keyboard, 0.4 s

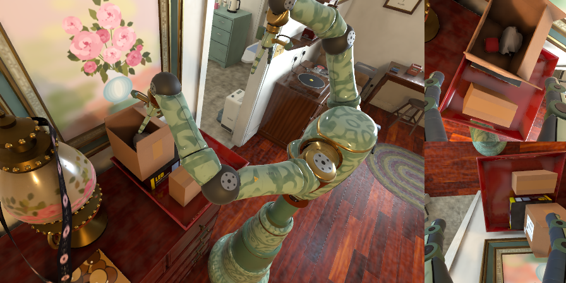R 185 283 602, 0 100 0, -63 0 -77, 83, tips 0 -50 96, 0 49 97. L -134 427 483, -36 87 34, 30 -23 93, 83, tips 0 50 97, 0 -49 97. Camera 842, 9 72 69, 99 -13 0

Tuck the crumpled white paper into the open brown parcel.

R> w1 L> d49 f3 s2 k3 l1
